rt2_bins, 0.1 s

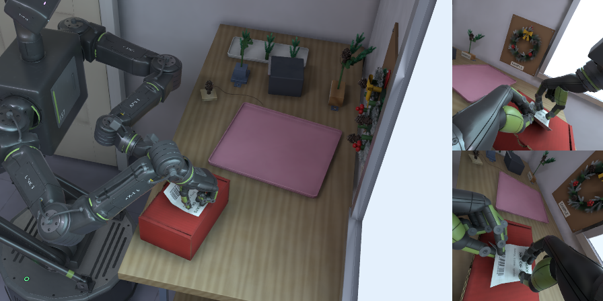R 538 -261 926, -5 -10 -99, 69 72 -11, 19, tips 15 29 124, 23 62 125, 6 64 125, -10 40 66, -22 39 60. L 473 -217 940, 59 -67 -45, -80 -58 -16, 0, tips 14 -44 123, 23 -50 125, 6 -59 123, -10 -43 56, -22 -42 51. Base. Camera 755 -1199 2051, -11 71 -70, 98 20 5

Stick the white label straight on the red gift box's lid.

0 128 128 126 128 128 128 195 128 128 128 128 129 128 128 128 128 128 128 128 128 128 128 128 128 127 128 128 128 255 126 130 129 129 126 129 128 128 128 128 128 128 128 128 128 128 128 128
